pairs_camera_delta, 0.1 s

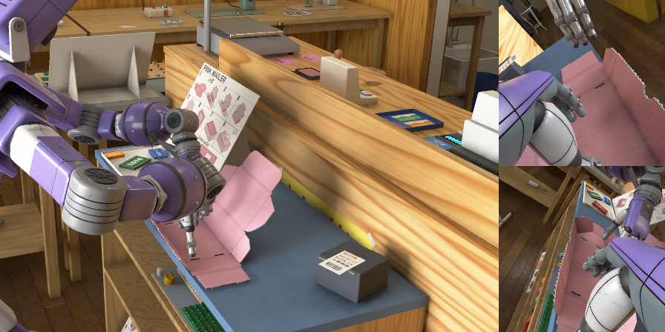R -137 158 1640, -4 90 43, -23 -43 87, 96, tips 15 -13 122, 21 106 124, 4 106 125, -12 107 121. L -146 107 1853, -6 93 36, -47 -35 81, 57, tips 15 -12 124, 21 -82 125, 4 -85 125, -13 -81 121. Base. Camera 1670, 3 -93 -37

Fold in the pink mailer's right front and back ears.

R: position x=-13 y=+26 z=-34 rotation rx=+0.0 ry=+0.0 rz=+0.4 grip=-1 thumb thumb_x=+0 thumb_y=+0 thumb_z=+1 index index_x=+0 index_y=+0 index_z=+0 middle middle_x=+0 middle_y=+0 middle_z=+0 | L: position x=+0 y=+23 z=+6 rotation rx=+0.0 ry=+0.0 rz=-0.1 grip=-8 thumb thumb_x=+0 thumb_y=-4 thumb_z=+0 index index_x=+0 index_y=+5 index_z=+0 middle middle_x=+0 middle_y=+5 middle_z=+0 ring ring_x=+0 ring_y=+5 ring_z=+0
